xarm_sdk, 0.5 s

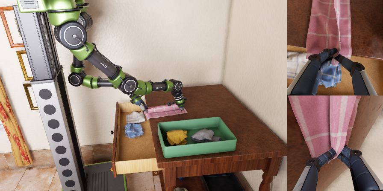R 681 77 796, 25 65 -72, -19 76 62, 0, tips 0 -4 145, 12 2 147, -12 3 147. L 437 74 796, 53 1 -85, -1 -100 -1, 0, tips 0 3 145, 12 -3 148, -12 -1 146. Base. Camera 249 -1213 1542, 12 89 -43, 99 -16 -5
right.set_servo_cartesian([681.1, 77.0, 796.0, 139.4, 18.2, 178.8])
right.set_gripper_position(0)
right.move_thumb(0.0, -3.7, 145.0)
right.move_index(11.5, 2.1, 147.0)
right.move_middle(-11.5, 3.4, 146.5)
left.set_servo_cartesian([436.6, 73.7, 795.8, -179.0, -31.8, -1.0])
left.set_gripper_position(0)
left.move_thumb(0.0, 3.4, 144.7)
left.move_index(11.5, -2.8, 147.5)
left.move_middle(-11.5, -1.1, 145.8)
base.move(0.0, 0.0, 0.0)

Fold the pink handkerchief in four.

right.set_servo_cartesian([670.0, 76.6, 795.9, 139.5, 18.2, 178.9])
right.move_thumb(0.0, 27.2, 123.8)
right.move_index(11.5, -23.3, 131.1)
right.move_middle(-11.5, -22.6, 130.6)
left.set_servo_cartesian([425.1, 73.4, 795.8, -179.1, -31.8, -0.9])
left.move_thumb(0.0, -27.3, 123.1)
left.move_index(11.5, 24.3, 131.3)
left.move_middle(-11.5, 21.6, 132.1)
base.move(0.2, 0.1, 0.0)
